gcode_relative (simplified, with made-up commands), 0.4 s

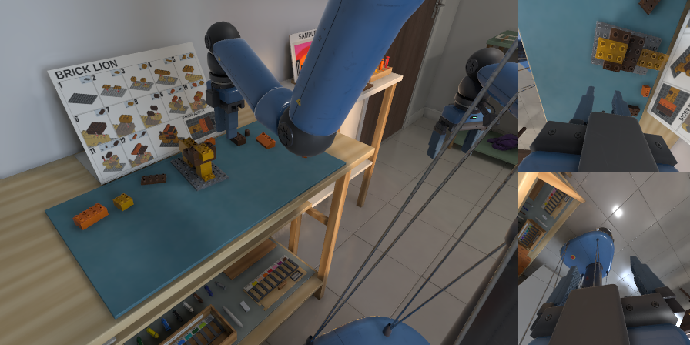R 246 -251 92, 0 -1 -100, -21 -98 1, 94. L 511 272 129, 0 0 -100, 97 25 0, 35. Camera -216 516 539, 74 -34 -58, -41 -91 2

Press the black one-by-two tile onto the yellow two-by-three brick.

T2 G91 G1 X8.6 Y-87.8 Z-17.6 A-0.2 B-0.1 C4.5 S35.3
